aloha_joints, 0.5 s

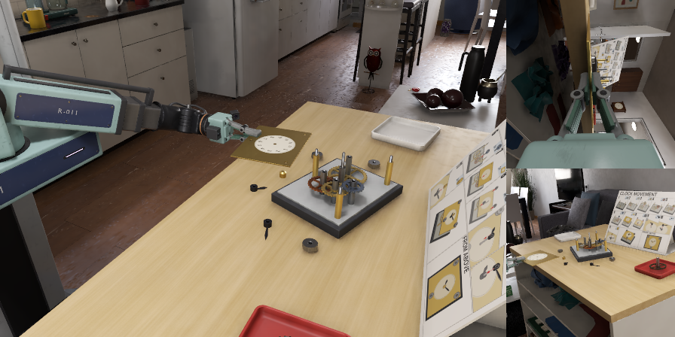R joints -65 69 34 34 -99 -67 23, 482 449 1, 100 0 0, 0 0 100, 2. Torso joints 558. Base. Camera 996 -444 489, -44 75 -50, 87 50 -1
[-1.143, 1.208, 0.034, 0.034, -1.736, -1.169, 0.396, 0.03, 0.558, 0.000, 0.000, 0.000]

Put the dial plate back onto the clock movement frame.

[-1.137, 1.278, 0.027, 0.027, -1.726, -1.159, 0.329, 0.00, 0.558, 0.000, 0.000, 0.000]
